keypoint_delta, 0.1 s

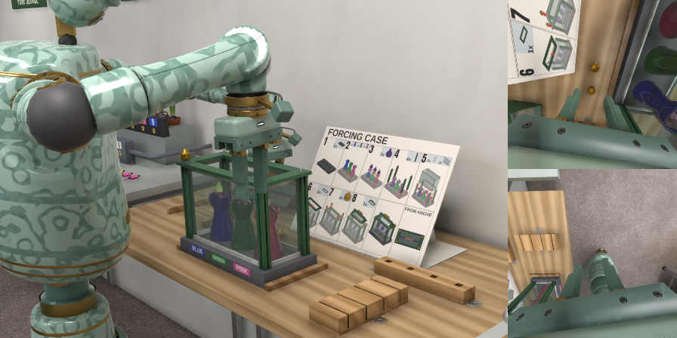R -18 284 1001, 0 100 0, -63 0 -78, 36. L 22 463 1651, -1 100 0, -81 -1 -59, 42. Base. Camera 600, -1 24 97, 100 5 0

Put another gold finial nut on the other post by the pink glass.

R500500500 L513545481503501498500501502 B500500500
